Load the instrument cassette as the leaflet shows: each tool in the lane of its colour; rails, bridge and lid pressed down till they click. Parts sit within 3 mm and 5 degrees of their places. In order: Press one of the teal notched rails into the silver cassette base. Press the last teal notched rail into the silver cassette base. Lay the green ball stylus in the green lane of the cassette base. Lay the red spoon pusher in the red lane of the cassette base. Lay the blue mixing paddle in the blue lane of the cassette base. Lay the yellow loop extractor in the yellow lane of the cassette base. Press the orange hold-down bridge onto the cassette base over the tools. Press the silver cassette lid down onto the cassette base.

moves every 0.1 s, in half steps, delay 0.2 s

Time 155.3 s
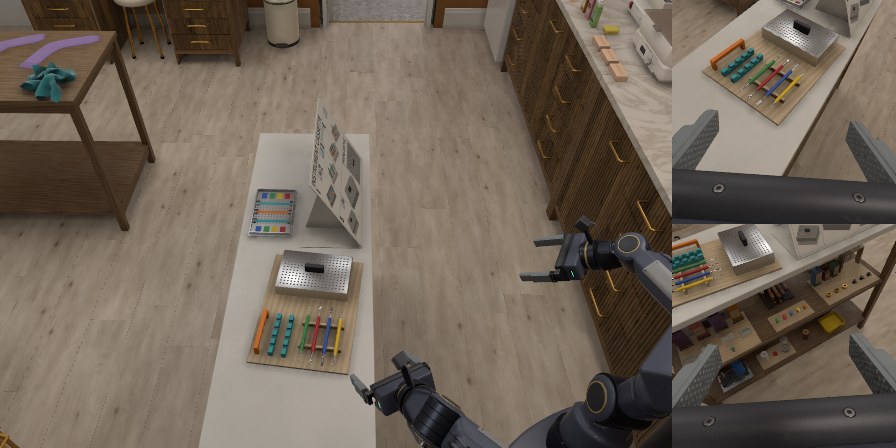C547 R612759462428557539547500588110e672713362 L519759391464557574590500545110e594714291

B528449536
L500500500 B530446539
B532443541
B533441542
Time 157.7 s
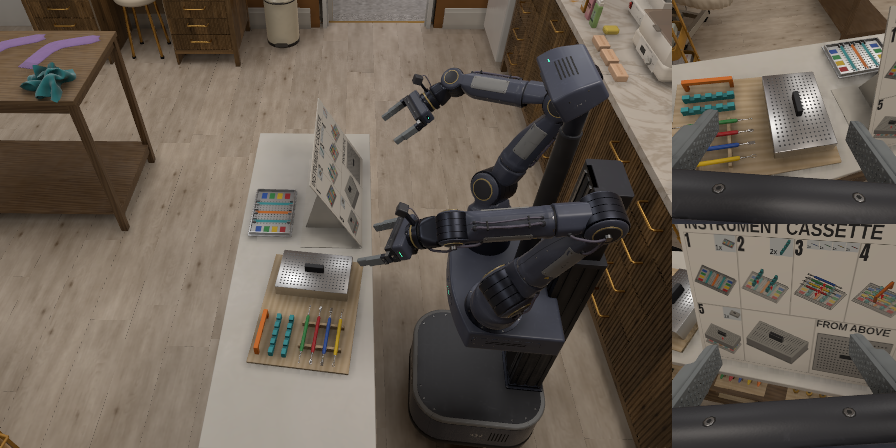C547 R535759589421557479475501597110e647713556 L515759474423557529535500594110e638714450

B516471521
B513476517
B511479515
B508484511
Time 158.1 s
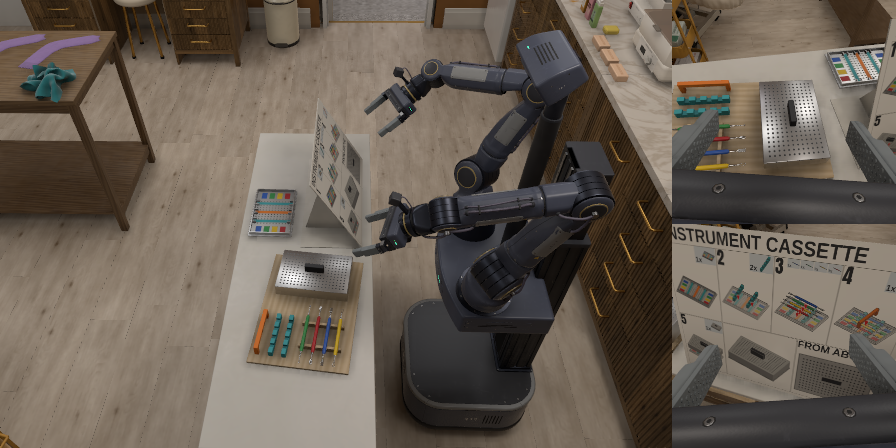C547 R523759597422557474468500595110e637713573 L512759480421557524529500596110e636714467

B506489508
B503494504
hold
hold
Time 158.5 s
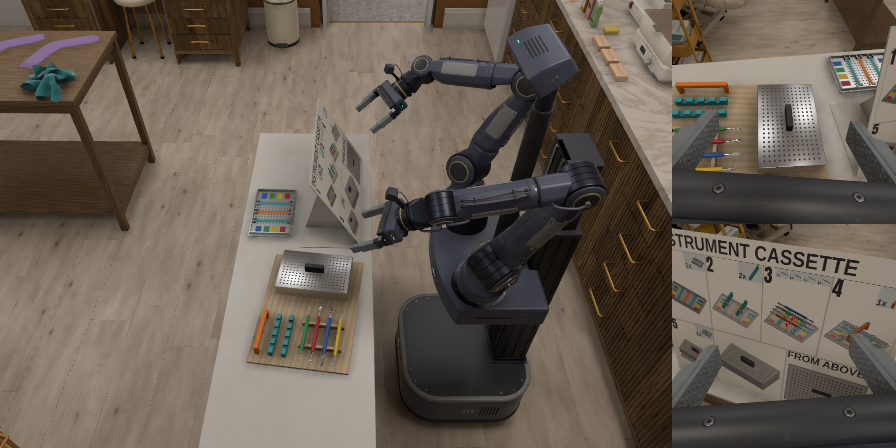C547 R518759600423557471465501594110e632713581 L510759484421557521526500597110e634714475

hold
hold
hold
B500496500
B499489500
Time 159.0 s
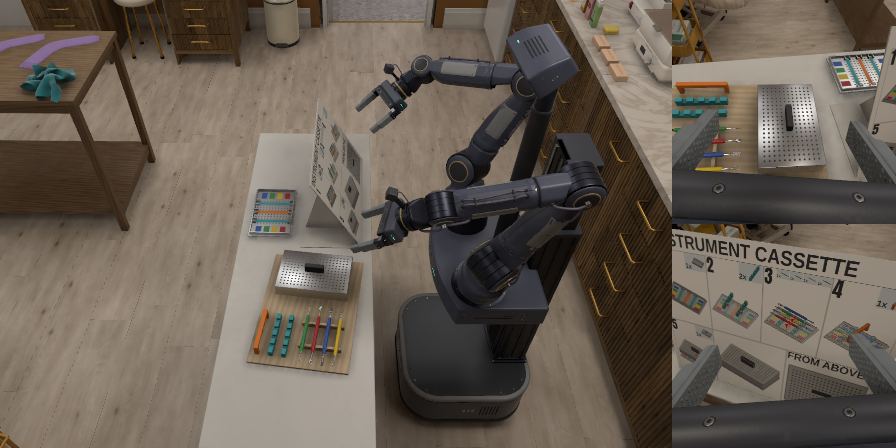C547 R518759600423557471465500594110e632713581 L510759483421557521526500597110e634714476

B497479499
B496469499
B495461498
B494454498
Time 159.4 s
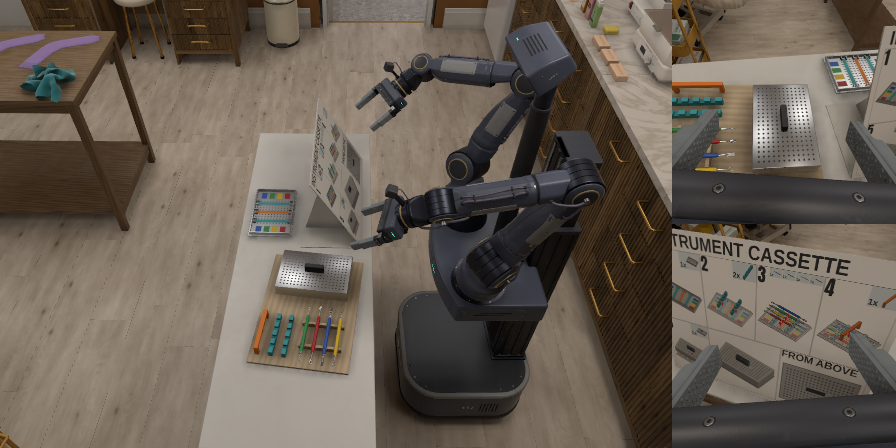C547 R519759604423557472465500594110e632713586 L511759488421557522526499597110e634714480

B493447498
B493441498
B492435497
B491433497
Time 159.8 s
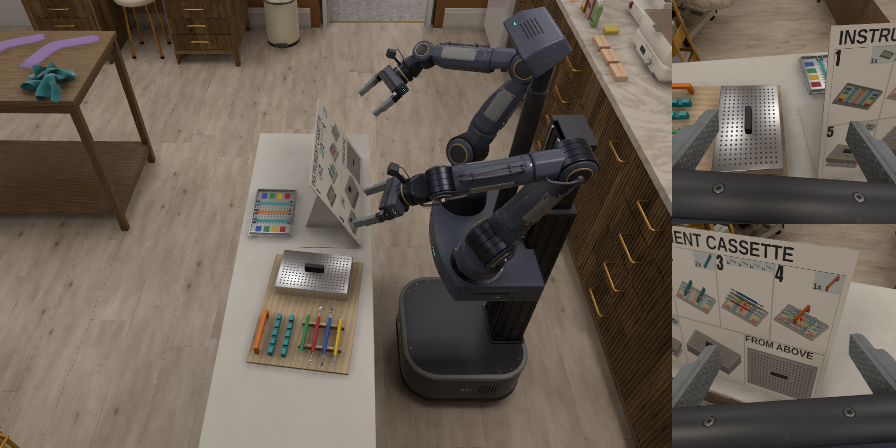C547 R522759624423557472466500594110e635713605 L513759508421557522526500596110e637714500

B491431498
B492433498
B492432497
B492435497
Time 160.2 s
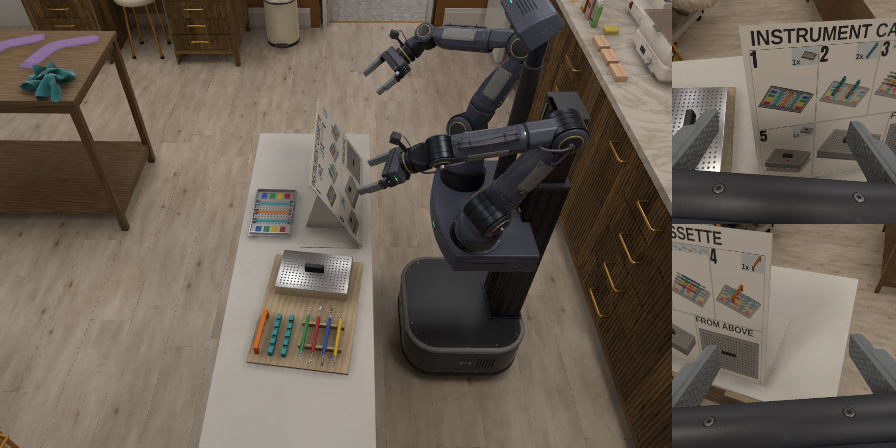C547 R526759654423557472467501594110e639713634 L517759538421557522527500596110e640714528

B492439498
B493445498
B494452498
B495459498
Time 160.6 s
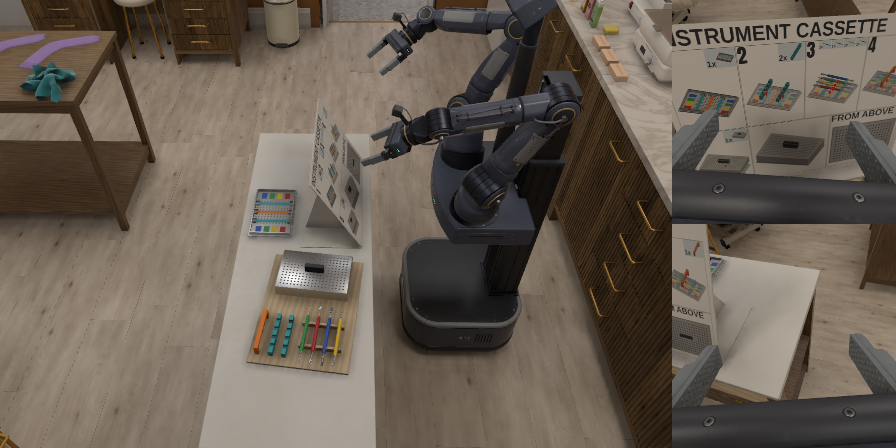C547 R530759680423557473467500594110e643713662 L520759564421557523528500596110e644714556

B496468499
B497477499
B498486500
hold
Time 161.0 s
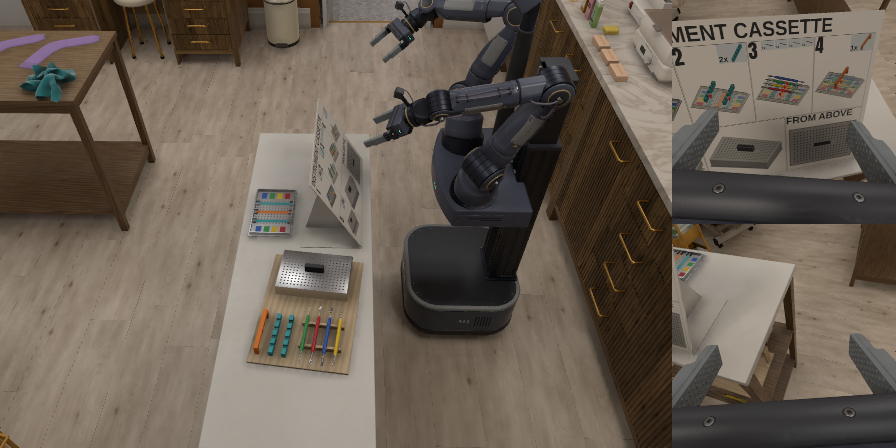C547 R534759702422557473468501595110e646713680 L523759586421557523528500596110e646714574

B500497503
B500493506
B500487511
B500482516
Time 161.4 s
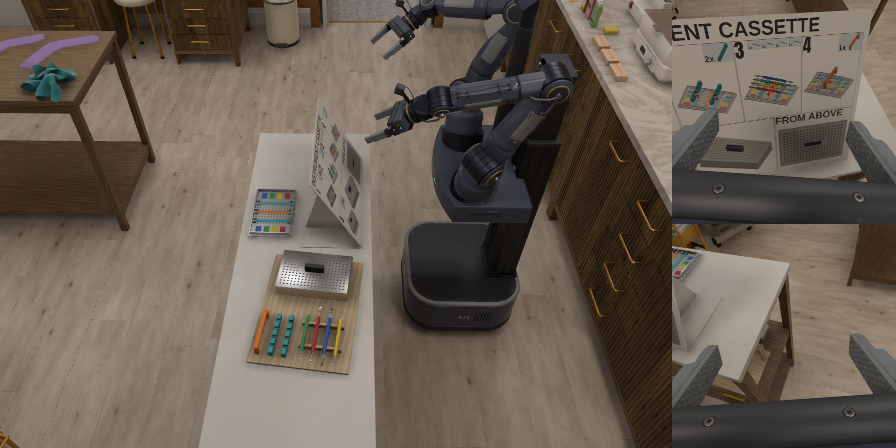C547 R534759705422557473467500595110e647713684 L523759589421557523528500596110e647714578

B501478520
B501473524
B501468528
B501464532
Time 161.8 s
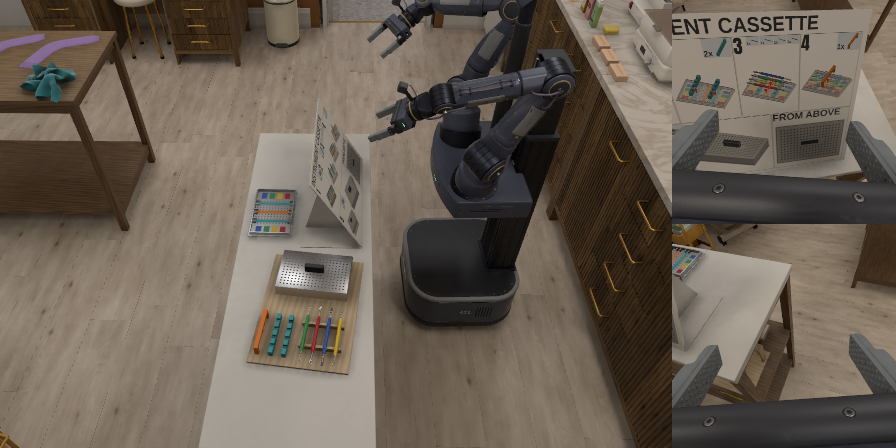C547 R531759708424557470463500593110e645713692 L526759592420557520524500597110e649714587

B501459536
B501455540
B502452543
B502448546
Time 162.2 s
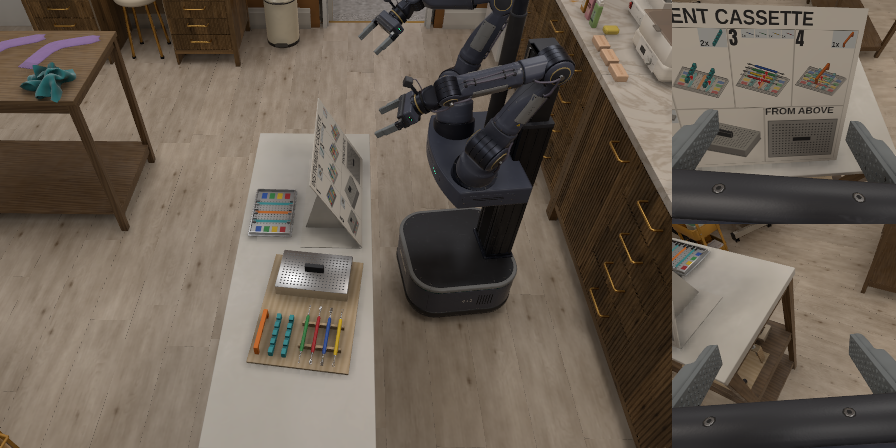C547 R524759714427557463455500589110e639713709 L530759597419557512514500599110e653714604

B503443549
B503441551
B503439555
B503437557
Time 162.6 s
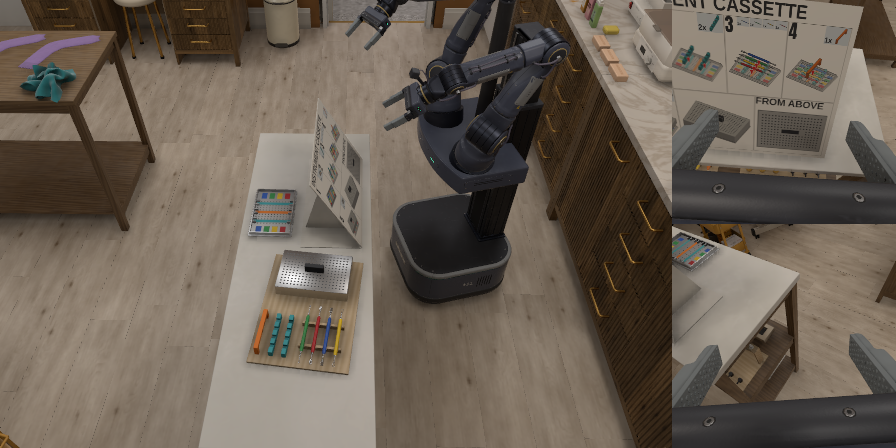C547 R513759721433557453443500582110e628713731 L535759606418557501501500600110e656714630

B504433560
B504431560
B504429562
B504429563
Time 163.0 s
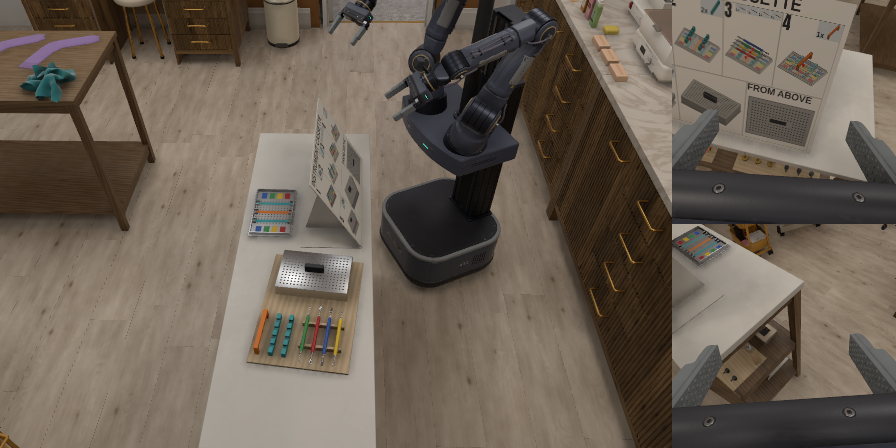C547 R499759727442557442430500571110e609713757 L540759618419557487483500599110e655714662

B504427565
B504426565
B504425566
B505426566
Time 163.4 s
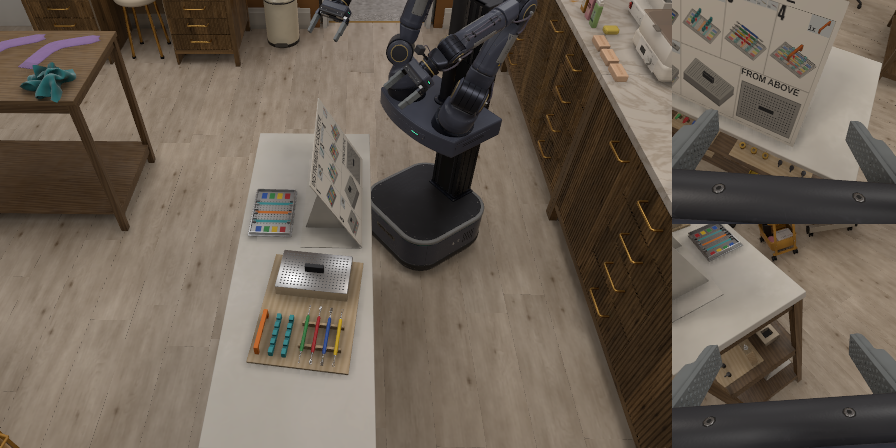C547 R481759732454557432417500556110e584713782 L542759632423557471465500594110e647714698

B505427565
B505425567
B504426566
B504426565
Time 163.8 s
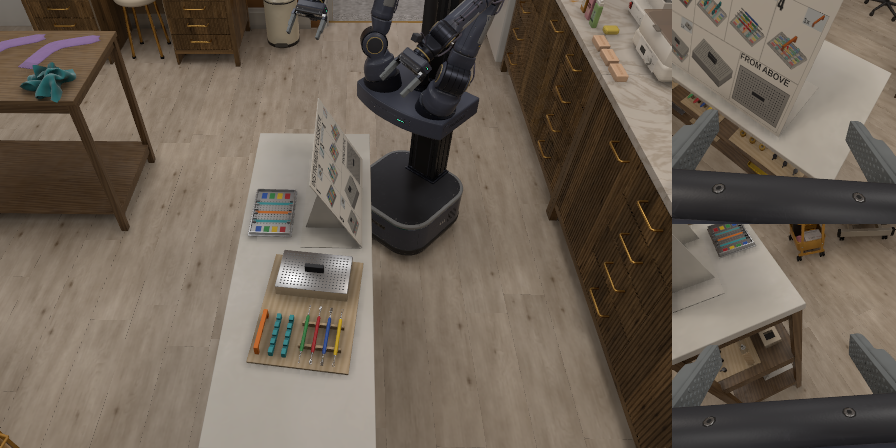C547 R462759732469557424408500538110e553713802 L542759647430557456447500585110e632714732

B504428563
B504431561
B504432560
B503434559
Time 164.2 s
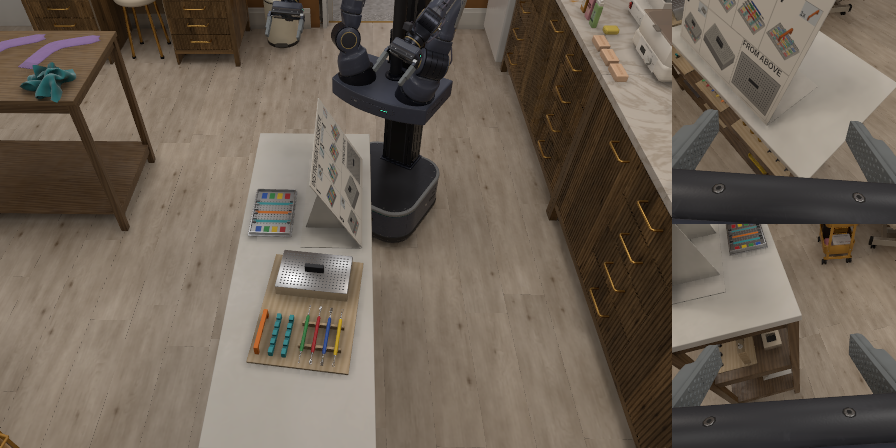C547 R444759730484557419402500520110e520713816 L539759662440557444431500573110e611714762

B503438555
B503440553
B503443551
B502448546
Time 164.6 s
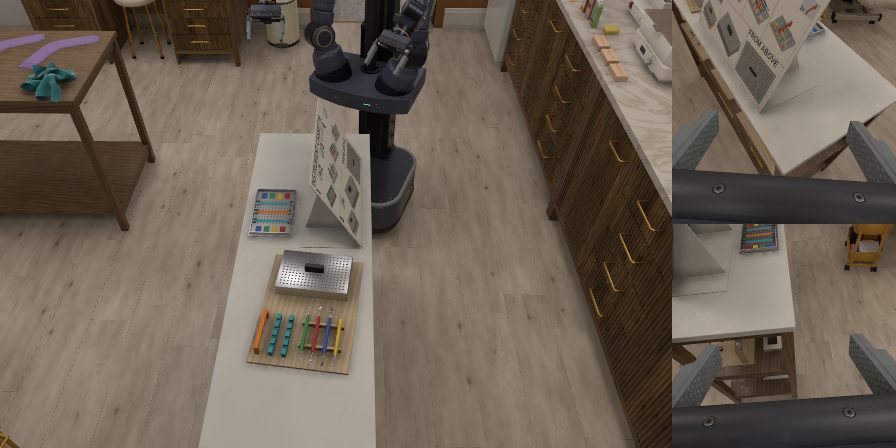C547 R429759724498557418400500502110e488713822 L534759674451557434420500560110e587714785

B502451543
B502454540
B502458537
B501463532
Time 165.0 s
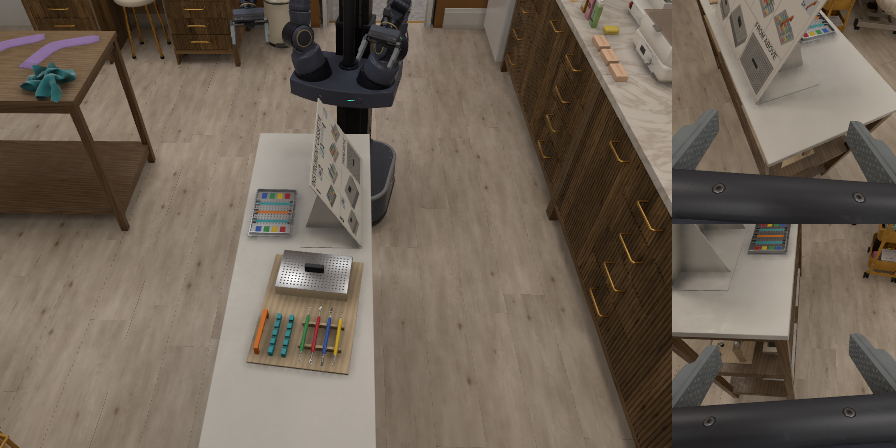C547 R417759717510557419401500488110e461713823 L528759683461557428412500547110e564714801

B500468529
B500472526
B501476521
B501481516
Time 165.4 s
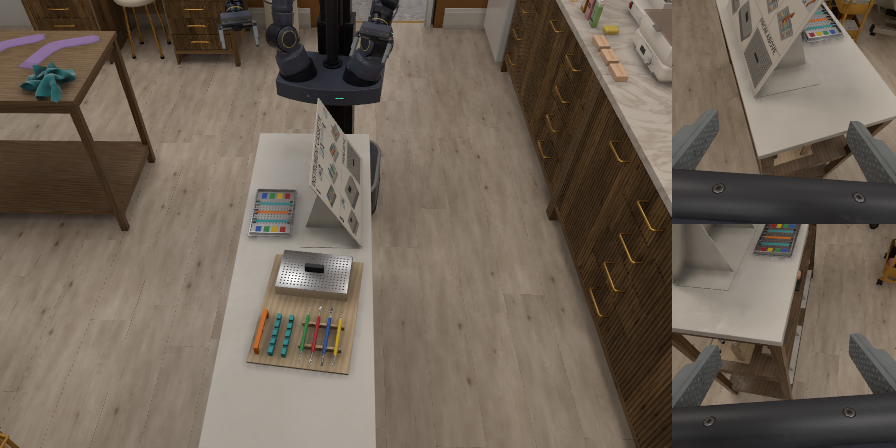C547 R409759711519557420403500478110e442713821 L523759688469557424408500538110e547714810

B500486512
B500491508
hold
B500498502
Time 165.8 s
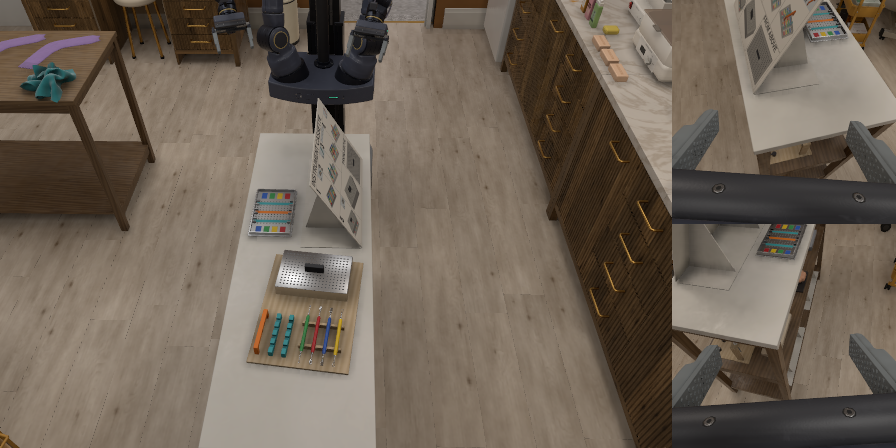C547 R405759708523557421404501473110e433713820 L520759691473557423406500533110e538714814

B500495505
B500489510
B500484515
B500478519
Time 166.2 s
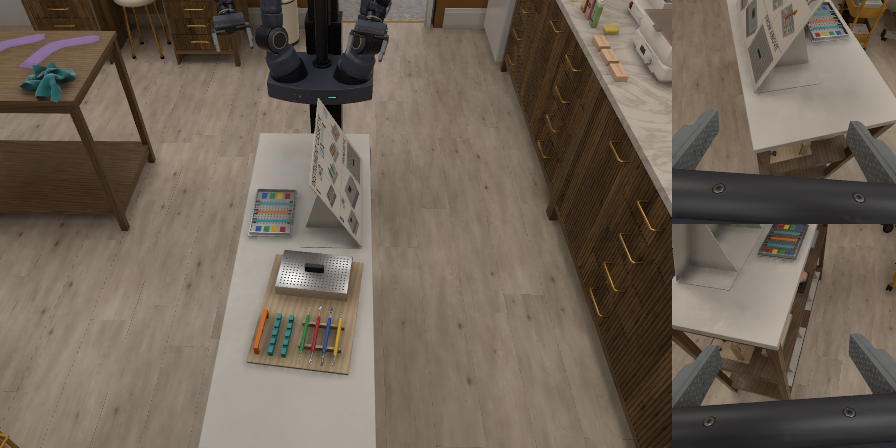C547 R405759707524557421404500471110e431713819 L521759692474557422405500532110e536714815

B501474523
B501469528
B501465532
B501460536
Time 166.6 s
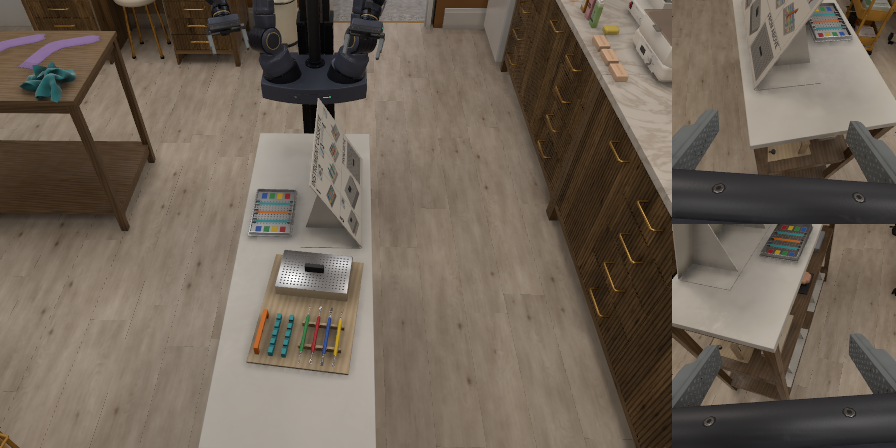C547 R401759704528557423406500466110e421713817 L518759695478557421404500527110e526714818

B501457538
B502452543
B502448547
B503444550
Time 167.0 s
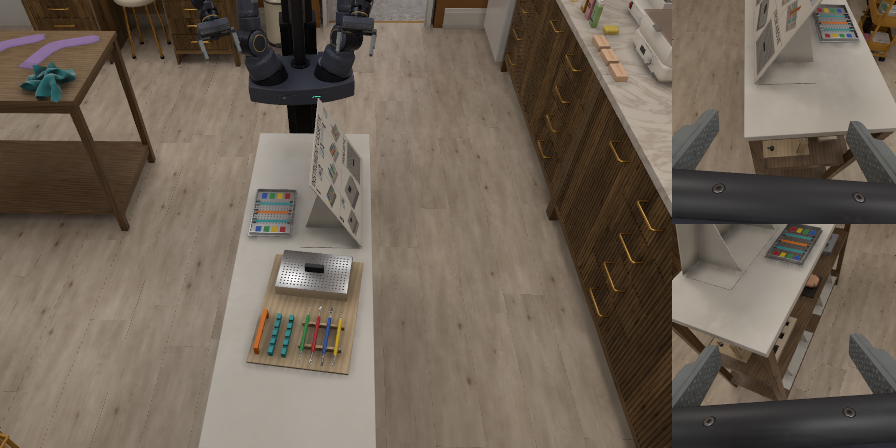C547 R395759696536557426410500456110e403713811 L512759700486557419401500516110e507714823

B503443551
B503439555
B503436558
B504433561
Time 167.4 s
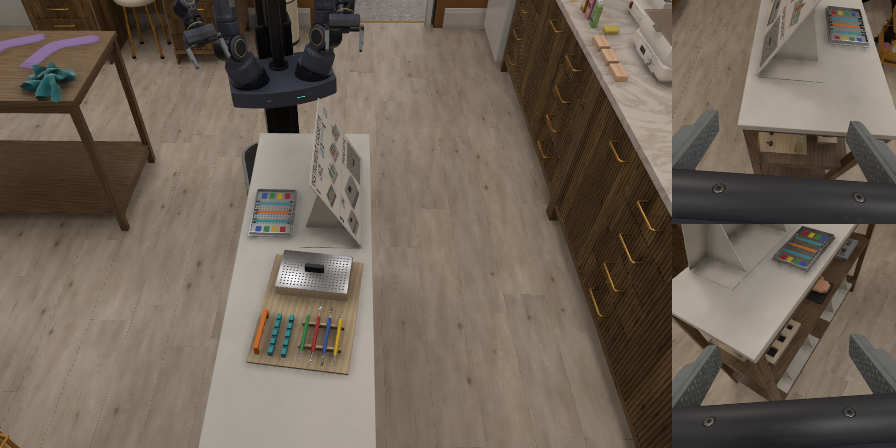C547 R388759684547557432418500443110e378713799 L502759705499557418400500501110e480714827

B504431563
B504430563
B504427565
B504427566
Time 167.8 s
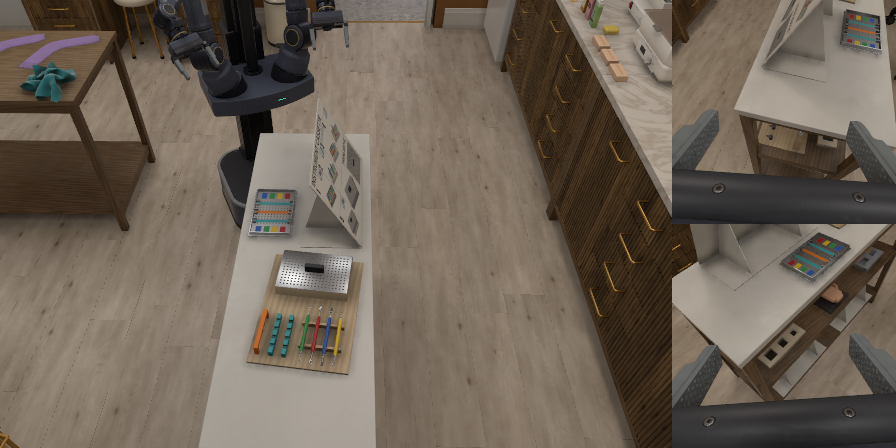C547 R381759669558557442429500429110e351713780 L490759710514557419401500483110e446714826

B505427566
B505425568
B505426567
B504424568
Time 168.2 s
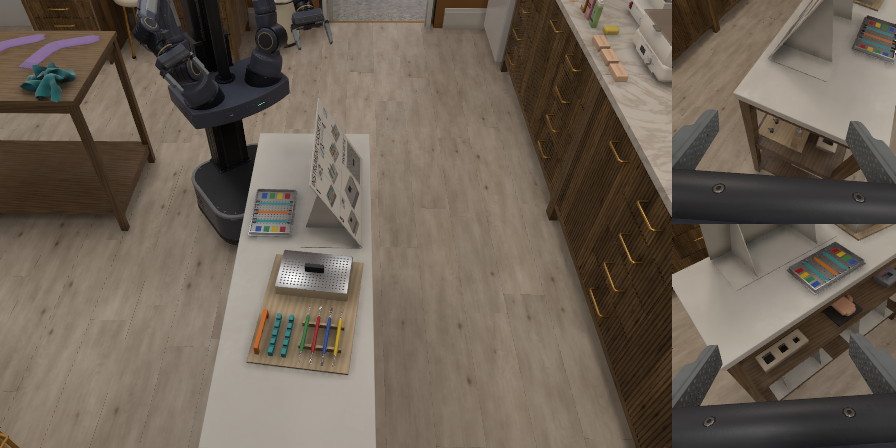C547 R378759651568557455445500417110e326713754 L476759714530557423407500464110e410714818

B504426566
B504428566
B505427566
B504431562
